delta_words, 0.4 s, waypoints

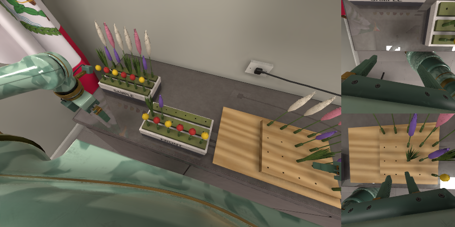R 493 460 70, 4 94 35, 99 0 -13, 36. L -284 438 265, 3 100 6, 85 0 -53, 110. Base. Camera 640, 0 86 50, 100 0 0

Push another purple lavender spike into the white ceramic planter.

R right 91 down 18 near 1 cw 11 L right 0 ccw 1 B500500500
